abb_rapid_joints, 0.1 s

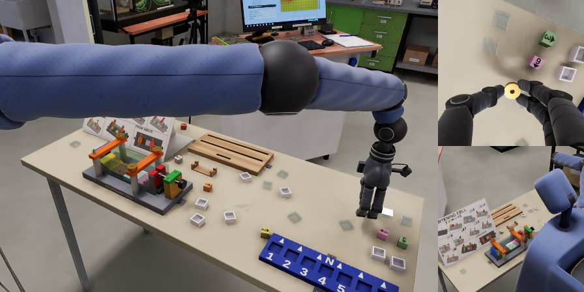R joints 95 59 -123 46 -70 21 -114, 758 -899 58, -1 0 -100, -97 -24 1, 21, tips 0 -23 175, 15 21 177, -15 21 177. Torso joints 785. Base. Camera -103 -864 727, 75 40 -53, 48 -88 2
MoveAbsJ [94.5,59.4,-123.1,46.4,-69.7,20.7,-113.8], vmax, fine, tool0;
g_MoveTo 20.9;
Set_thumb [0.0,-22.8,175.3];
Set_index [15.2,20.7,177.4];
Set_middle [-15.2,20.7,177.4];
Set_torso [784.9];
Set_base [0.0,0.0,0.0];

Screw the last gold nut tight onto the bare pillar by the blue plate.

MoveAbsJ [100.9,63.1,-122.9,56.4,-73.3,16.1,-115.2], vmax, fine, tool0;
g_MoveTo 6.3;
Set_thumb [0.0,-11.9,171.8];
Set_index [15.2,12.6,175.0];
Set_middle [-15.2,12.6,175.0];
Set_base [0.0,0.1,0.0];
